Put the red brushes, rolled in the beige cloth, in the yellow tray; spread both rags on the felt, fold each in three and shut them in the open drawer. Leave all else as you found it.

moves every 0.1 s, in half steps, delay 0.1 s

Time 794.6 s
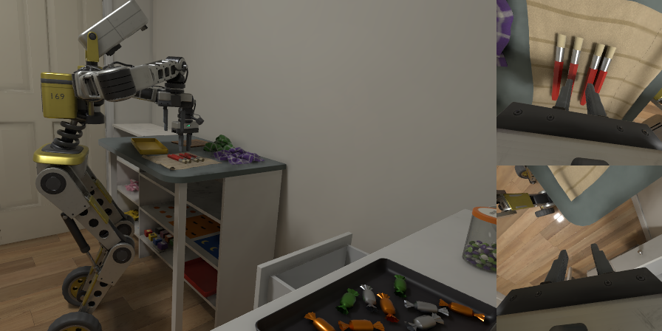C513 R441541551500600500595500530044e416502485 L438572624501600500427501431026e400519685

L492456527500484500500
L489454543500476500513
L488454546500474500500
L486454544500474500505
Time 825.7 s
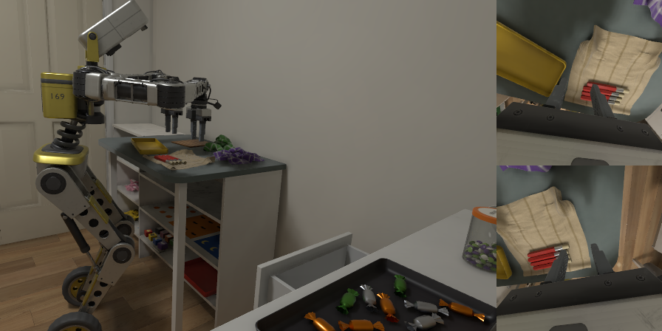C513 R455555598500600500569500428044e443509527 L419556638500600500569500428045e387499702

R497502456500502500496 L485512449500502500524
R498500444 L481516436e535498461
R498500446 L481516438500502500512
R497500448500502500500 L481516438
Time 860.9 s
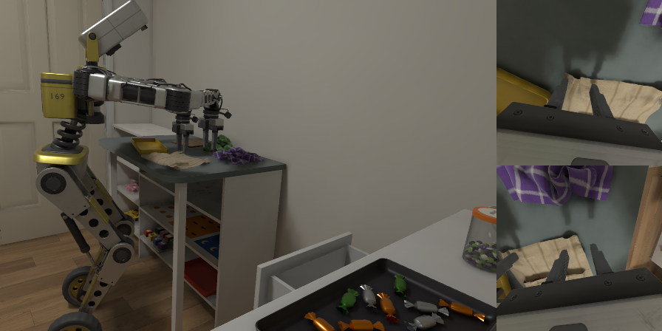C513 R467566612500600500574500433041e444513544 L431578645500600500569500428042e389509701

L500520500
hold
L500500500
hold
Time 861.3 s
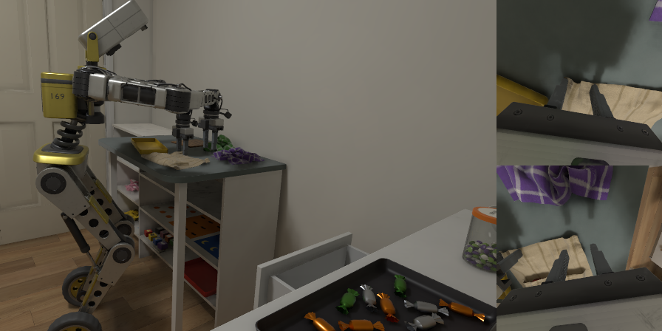C513 R467566612500600500574500433041e444513544 L431582645500600500569500428042e389510701

hold
L500502500
L500504500
L500508500
L500508500
L500506500
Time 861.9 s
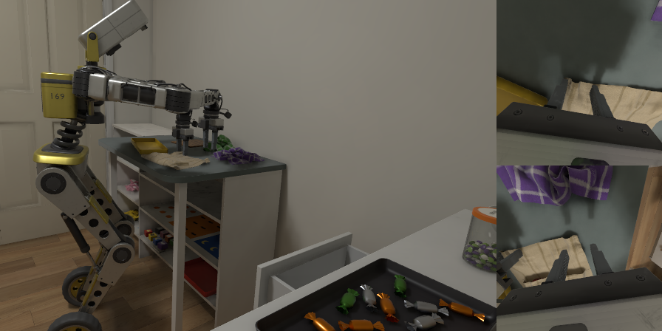C513 R467566612500600500574500433041e444513544 L431583645500600500569500428042e389511701

L500508500
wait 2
L500508500500500500490
L500506500500500500490
L498506500500500500495
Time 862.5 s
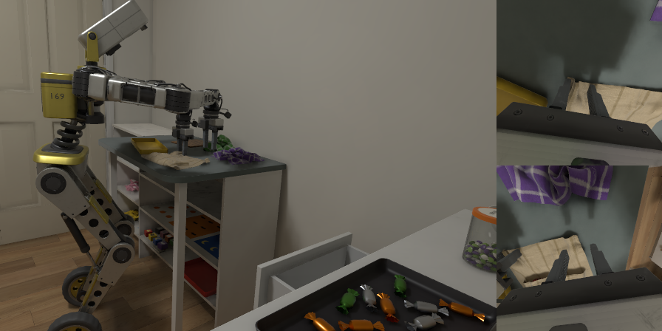C513 R466566612500600500574500433041e444513544 L431583645500600500569500428032e389511701

hold
hold
L500504500
L500506500500500502490
L498506500500500502490
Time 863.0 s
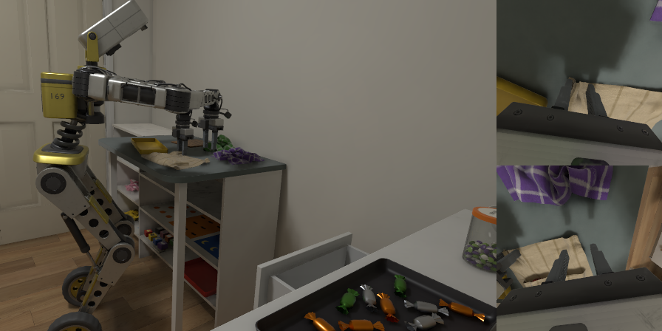C513 R467566612500600500574500433041e444513544 L431583645500600500569500428018e389511701

L498506502500500500496
hold
hold
hold
L500506500500500502493
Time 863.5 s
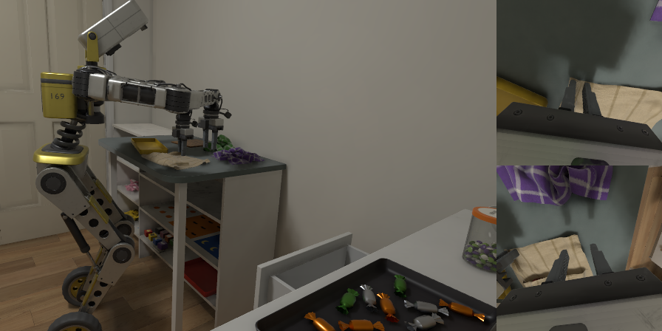C513 R467566612500600500574500433041e444513544 L431583645500600500569500428014e389511701

L500508500500500502493
L500506500500500500500
hold
hold
hold
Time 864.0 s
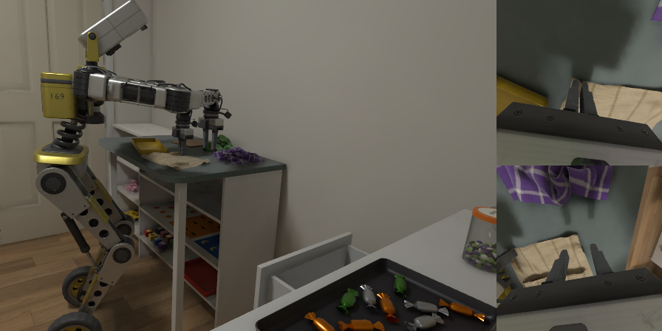C513 R467566612500600500574500433041e444513544 L431583645500600500569500428005e389511701

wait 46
R494520511 L500504498493500494500
R485540521500498500500 L500500500487500487500
R479552528500496500500 L500498500481500484495
R480548526502496500500 L500496500481500485500
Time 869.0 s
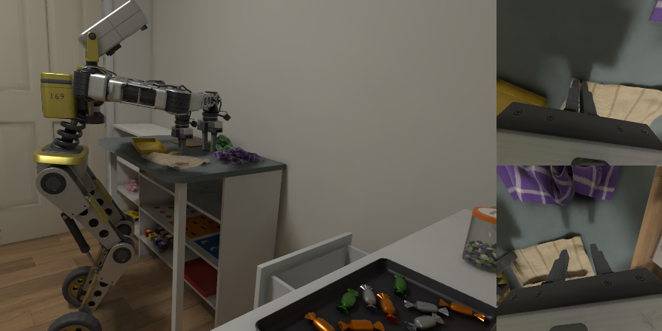C513 R466568614500600500575500433041e444515546 L431583645503600497569496428004e387512703

R488540516502496500500 L500496500483500486500
R497532505 L500498500485500486500
R500528500 L500498500484500488500
R500524500 L502498500486500489500
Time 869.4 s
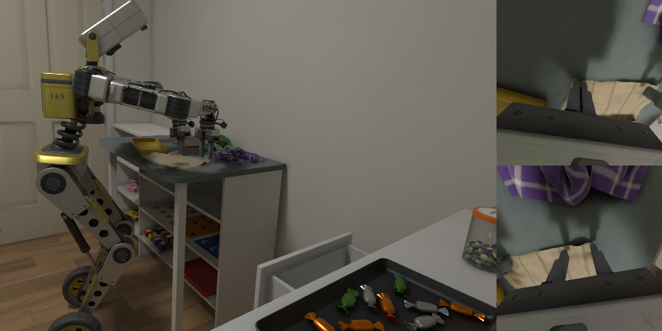C513 R462578618500600501576500435041e443520548 L431582645513598484568479430002e379514709

R500516500 L500500500492500492500
hold
hold
hold
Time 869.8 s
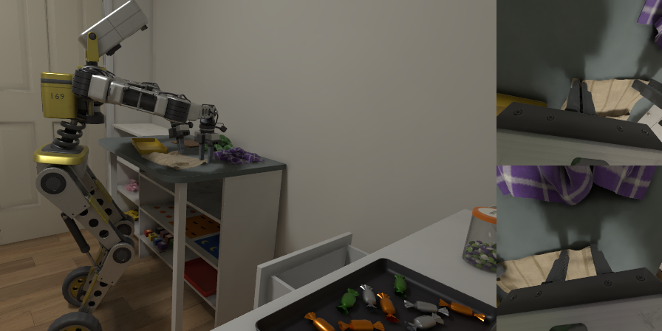C513 R462582618500600501576500435041e443522549 L431582645520595476566469432002e375515712

hold
R500502500
R500504500
hold
R500504500
R500504500500500500497
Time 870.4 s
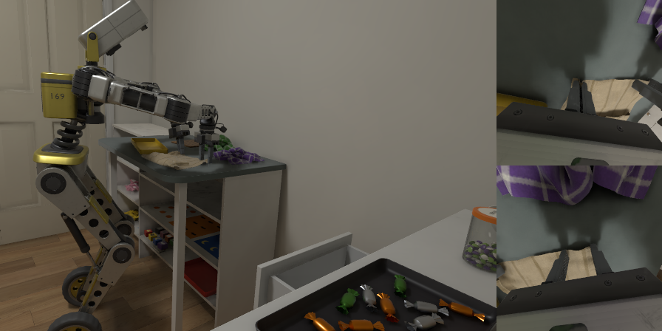C513 R462583618500600501576500435041e443522549 L431582645520595477566469432002e375515712

R500506500
hold
hold
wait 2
L510496492
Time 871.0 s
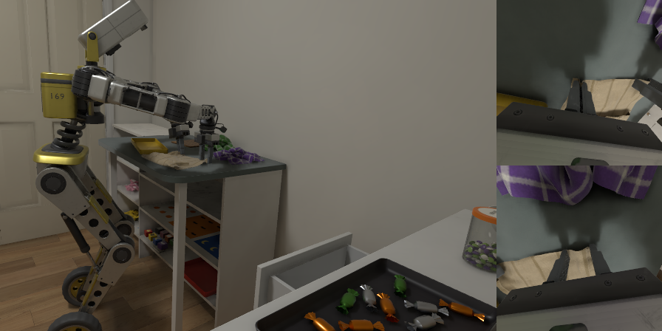C513 R462583618500600501576500435038e443522549 L431582645520595477566469432002e375515712

L518494485
L515496489
L507498497498500500500
hold
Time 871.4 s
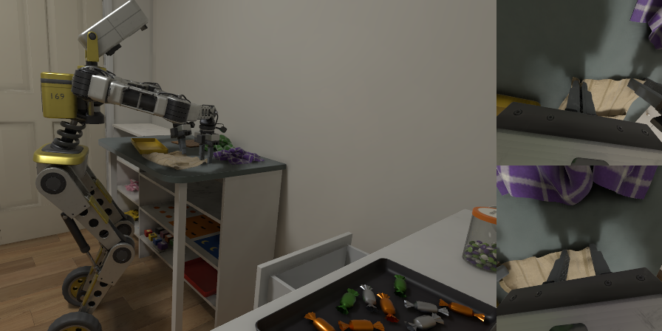C513 R462583618500600501576500435038e443522549 L433581643520595477566469432002e378515710

hold
hold
R500504500500500500490
R500506500500500500490
hold
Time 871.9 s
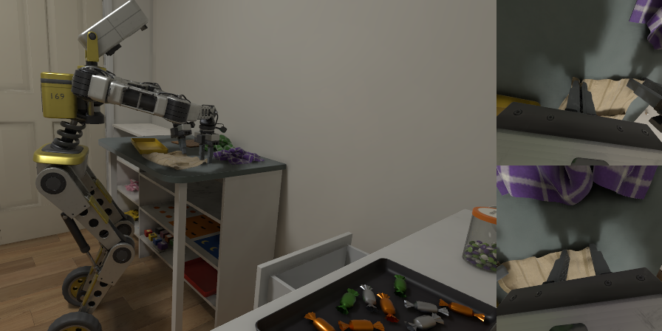C513 R462583618500600500576500435033e443522549 L434581643520595476566469432002e377515711

hold
R500504500500500502490
hold
R500506500500500500491
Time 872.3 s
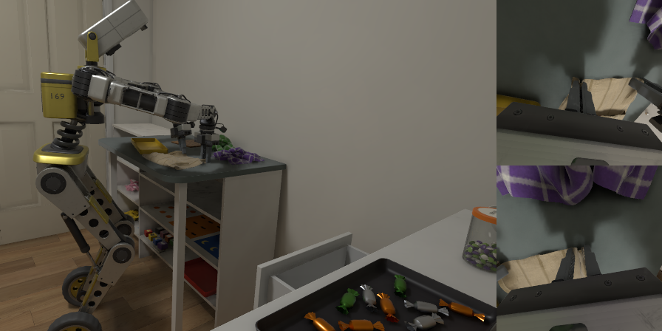C513 R462583618500600500576500436019e443522549 L433581643520595476566469432002e377515711

hold
R498504500500500500495
R498506500500500500495
hold
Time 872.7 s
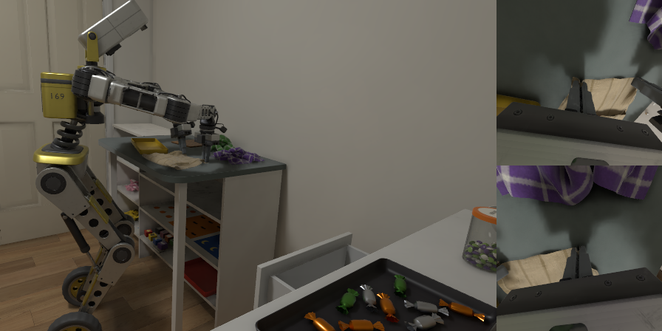C513 R462583618500600500576500436002e443522549 L434581643520595476566469432002e377515711

hold
hold
hold
hold
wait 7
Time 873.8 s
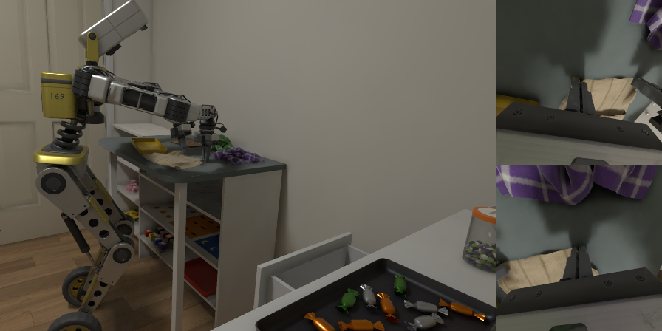C513 R462583618500600500576500436002e443522549 L434581643520595476566469432002e377515711

hold
hold
hold
hold
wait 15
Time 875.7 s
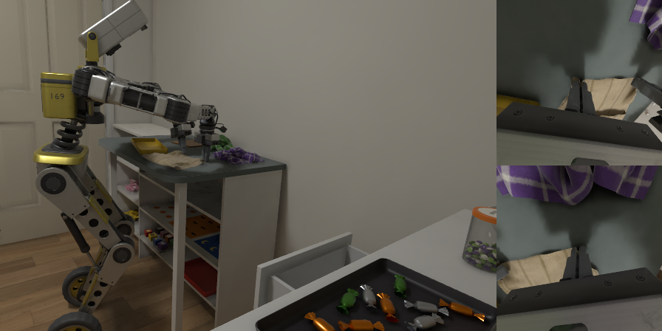C513 R462583618500600500576500436002e443522549 L434581643520595476566469432002e377515711

hold
hold
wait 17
R500502498507506508500 L503500503503500503500
R501498496513512515500 L507500508507500506500
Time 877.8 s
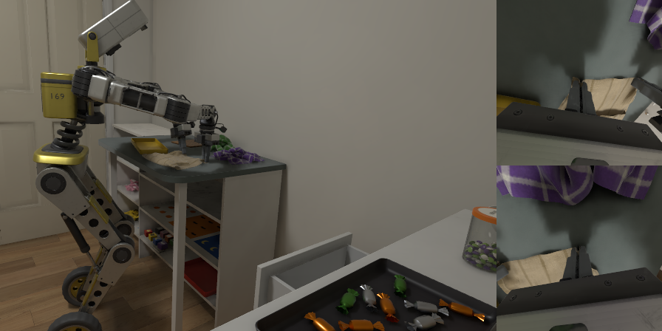C513 R462583618500600501576501435002e443522549 L434581643520595476566469432002e377515711

R501494494517514518500 L510500510509500506500
R503492497517514516500 L510500508507500506500
R507494504 L512502509
R512498509503504503500 L514502511
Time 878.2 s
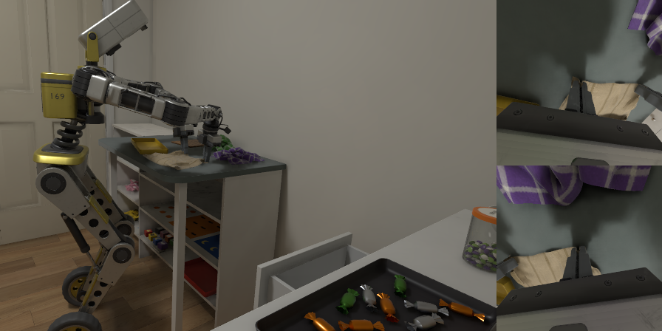C513 R463581617489599513568517429002e442524544 L436581645516597481567476430002e380514709

R513500513 L515502514
R516500512 L516500512
R516500510 L516500510
R516500512 L514500511
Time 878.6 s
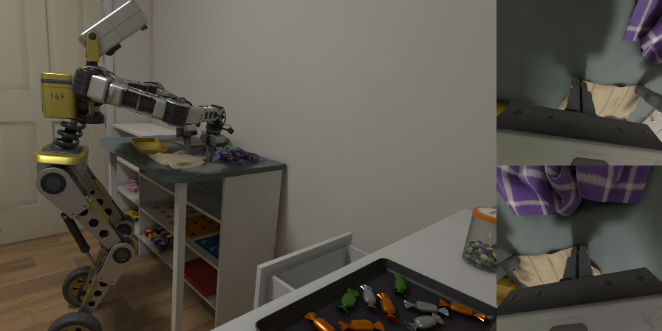C513 R466581620488598513568518429002e442524547 L439581647515597481567476430002e381514708

R516500512 L516500512e505492497
R516500512 L516500512
R516500510 L516500512
R516500512 L516500512
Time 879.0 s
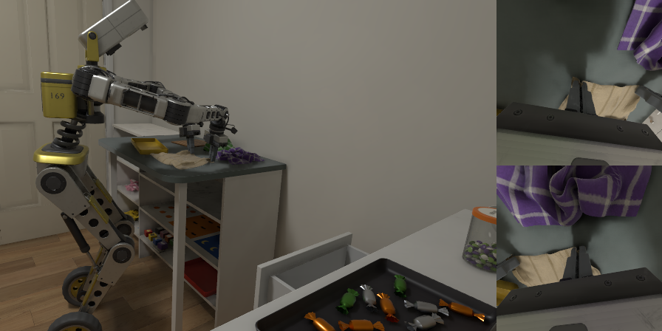C513 R469581622488598513568518429002e442524551 L442581650515597481567476430002e381513708

R516500512 L516500512
R514500509 L514500509
R509500506 L509500506
hold
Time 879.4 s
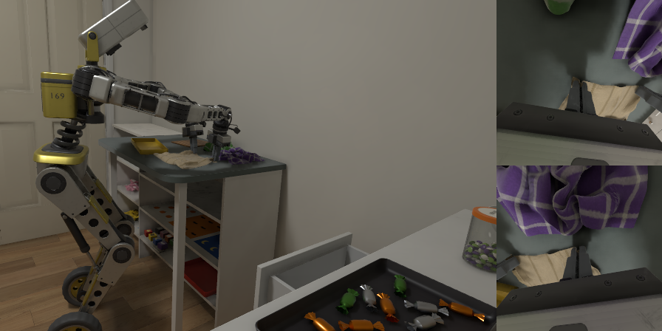C513 R472581624488598513568518429002e442523555 L445581652515597481567476430002e382513707

hold
hold
R495484493506500493500 L495484497507500495500
R490468488511500486500 L490468492515500489500
R489460483514500483500 L486460489520498486500
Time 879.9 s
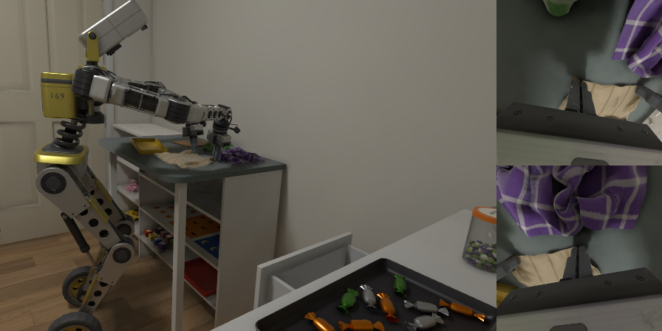C513 R472580624490598514568517429002e442523553 L445580652517597483567476430002e382513707

R487460483514498483500 L484462488520498486500
R480456479516498481500 L479458483518500485500
R473452474517500479500e497484421 L473454474516500481500
R470450471519500480500 L470450471517500479500e510466490
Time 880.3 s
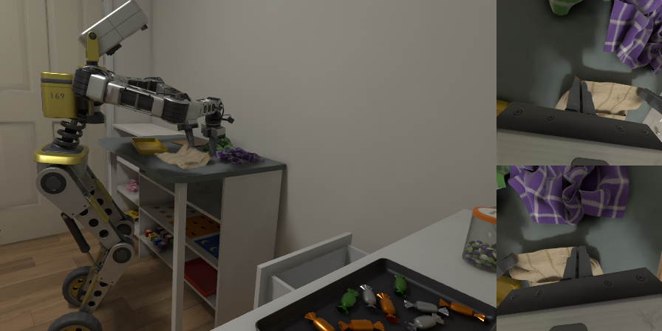C513 R469571620503597525571515431002e443521539 L441571649527596496565479427002e383507707

R469452473519500480500 L470452471519500480500
R469464475514500483500 L473464474516500481500
R471478475511500486500 L473480474512500484500
R475484476511500488500 L475486476511500488500
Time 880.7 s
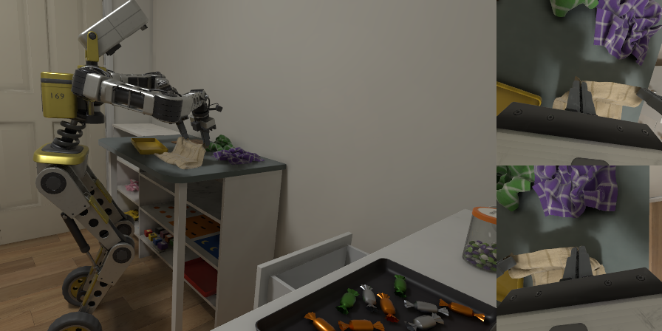C513 R462562614518591537573513433002e441519523 L435561643542591508562479425002e386501704

R477486476511500488500 L475484476511500488500
R475486476511498488500 L475484476511500488500
R475488476511498488500 L475486476511500488500
R473494474511500486500 L473492474511502486500
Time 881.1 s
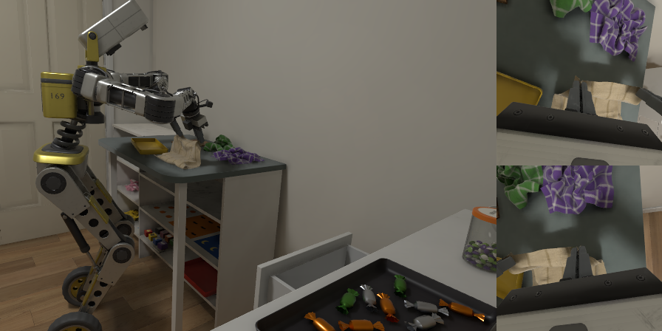C513 R458559610525586544574512434002e437519513 L430558638549586514560479423002e390499699

R471500473511500486500 L471500473511502486500e534494450
R469504473511500486500 L471504473511500486500
R473504476511500488500 L473504474511500486500
R483502484508500492500 L481502484508500492500
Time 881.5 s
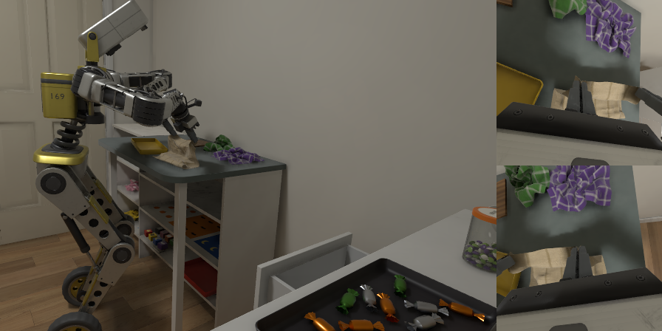C513 R451558603535578552575509435002e431520503 L424557632559578522557479421002e398498690

hold
L500500500
hold
hold
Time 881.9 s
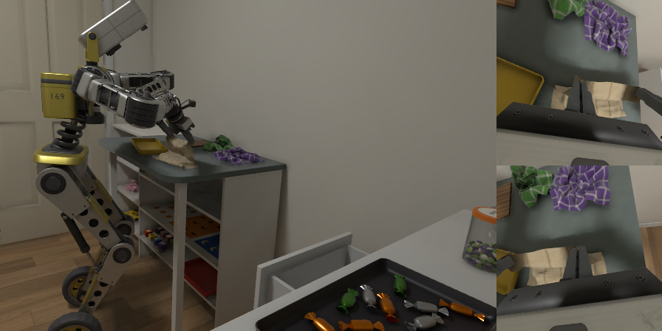C513 R449558601538575554576509435002e428521499 L421558630561575525557480420002e401498685

R488496489498500502500 L486500489
R475494476 L474498480498500502500
R470494471498500502500 L467496474e516498467
R469496473497500503500 L469496475498500502500e514486462
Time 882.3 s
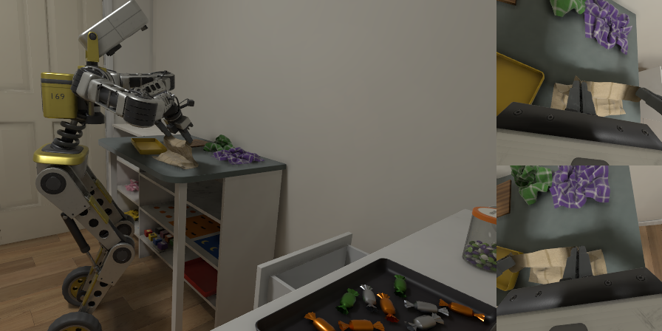C513 R446557599537576554576509435002e427520497 L419557628561575524557480420002e402499682

R475504476497500505500 L472504477497500503500e512480464
R478512479497500505500 L478512481497500505500e510492475
R480518481495500505500 L480516481496502507500e508508483
R481516484495500505500 L481516484494500507500e505514485
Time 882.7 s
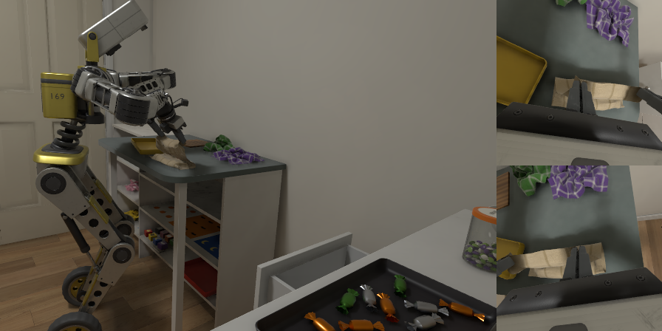C513 R441558594535578552575510435002e423519493 L413558623560577523557479421002e405497675

R490510490497500503500 L488510489497500503500
hold
R500500500
hold
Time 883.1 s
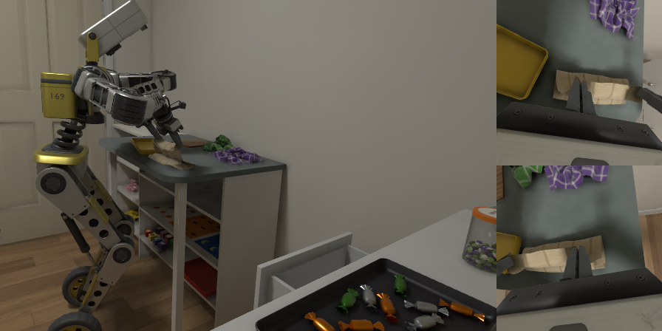C513 R438560591533580550575510435002e422519492 L410560620557579521558479421002e406498673

hold
L500500500
R500500500500500500528 L500500500500500500528
hold
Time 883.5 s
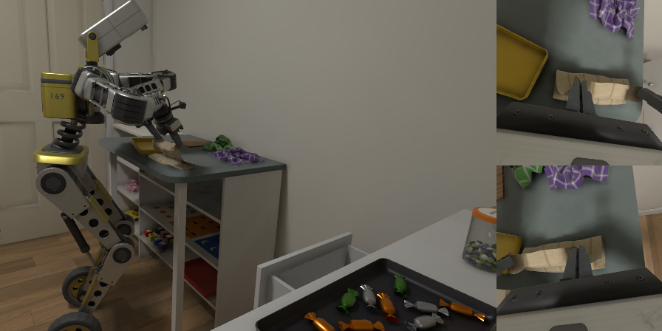C513 R438560591533580550575510435002e422519492 L410560620557579521558479421002e406498673

hold
hold
L500500500500500500508
R505494497494496501500 L501492504501508504500
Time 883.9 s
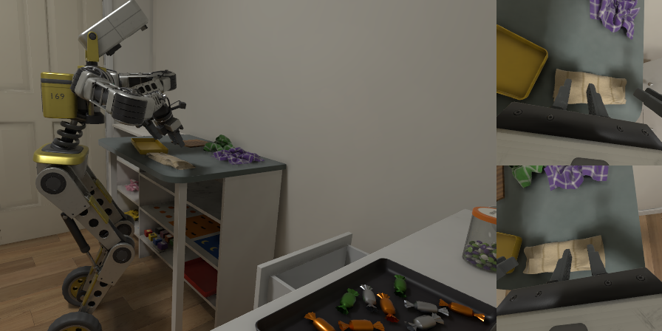C513 R438560591533580550575510435030e422519492 L410560620557579521558479421030e406498673

R512482492485488501505 L500482508503516513507
R518474492482484500500 L499476512506520520500
R518474492482484500500 L501476513506522520508
R519476490481484502500 L502476511506522520500
